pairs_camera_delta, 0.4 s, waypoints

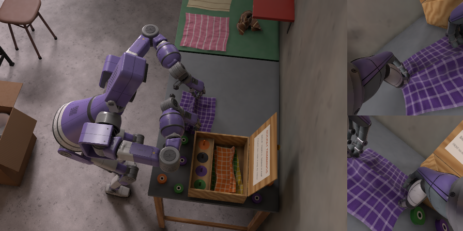R 88 48 1992, 1 49 87, 99 11 -8, 38, tips 15 20 124, 21 73 125, 4 73 125, -13 74 122. L 123 -108 2067, 1 49 87, -99 -12 8, 0, tips 15 -41 123, 22 -53 126, 4 -59 124, -12 -52 122. Base. Camera 2583, -1 -49 -87

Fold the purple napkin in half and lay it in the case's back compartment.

R: position x=-1 y=+9 z=+17 grip=+1 thumb thumb_x=+0 thumb_y=+0 thumb_z=+0 index index_x=+0 index_y=+0 index_z=+0 middle middle_x=+0 middle_y=+1 middle_z=+0 ring ring_x=+0 ring_y=+0 ring_z=+0 | L: position x=+0 y=+0 z=+0 thumb thumb_x=+1 thumb_y=-9 thumb_z=-3 index index_x=-1 index_y=+9 index_z=-3 middle middle_x=+0 middle_y=+0 middle_z=+0 ring ring_x=+0 ring_y=+0 ring_z=+0 | base forward=+0 left=+0 turn_left=+0.0
